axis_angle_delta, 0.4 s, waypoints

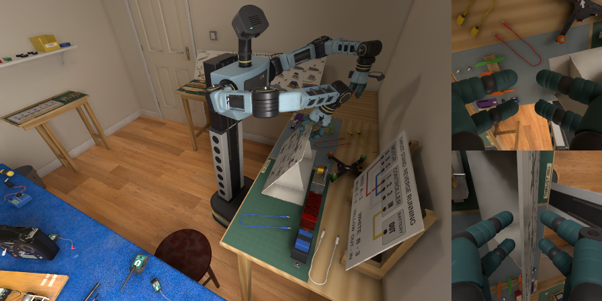R 418 -33 243, -36 -9 -93, -90 -23 38, 28, tips 19 -22 131, 19 22 131, -19 22 131, -19 -22 131. L 505 274 314, 0 0 -100, 0 -100 0, 16, tips 19 16 109, 19 -16 109, -19 -16 109, -19 16 109. Base. Camera 685 -846 800, -54 56 -62, 76 65 -8

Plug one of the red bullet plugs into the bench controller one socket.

right rotation: -0.36 0.00 -0.93 0.5; gripper: 1.8; thumb: 0.0 0.5 0.0; index: 0.0 -0.5 0.0; middle: 0.0 -0.5 0.0; ring: 0.0 0.5 0.0
left position: 0.0 0.0 -0.1; rotation: 0.69 -0.72 -0.04 0.1; gripper: 1.6; thumb: 0.0 0.0 0.0; index: 0.0 0.0 0.0; middle: 0.0 0.0 0.0; ring: 0.0 0.1 0.0
base: 0.0 0.0 0.0
